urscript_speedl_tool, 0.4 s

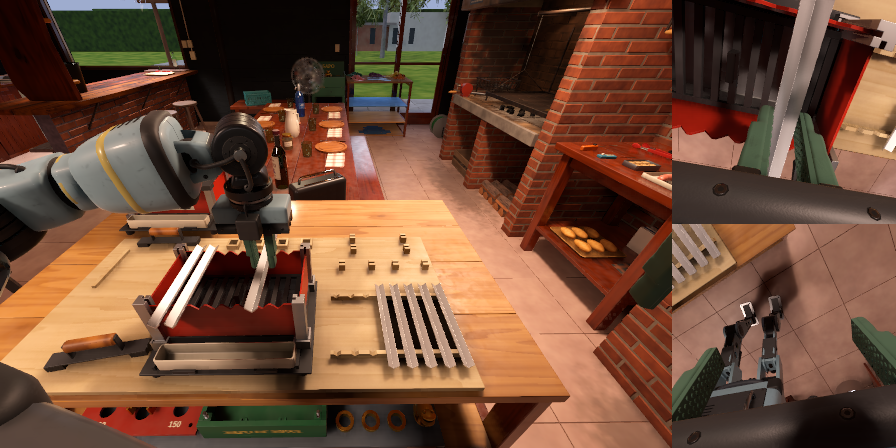R 339 192 155, 0 100 0, 96 0 -29, 110. L -128 332 372, 0 100 0, 100 0 1, 19. Base. Head 17 34. Camera 526, 0 57 83, 100 0 0

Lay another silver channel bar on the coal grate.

speedl(in_tool([0.000, 0.000, 0.000, 0.00, 0.00, 0.00]), a=5) # right
rq_move(0) # right
speedl(in_tool([0.007, -0.210, 0.015, 0.00, 0.00, 0.00]), a=5) # left
rq_move(255) # left
set_base([0.000, 0.000, 0.000])
set_head([0.00, 0.00])
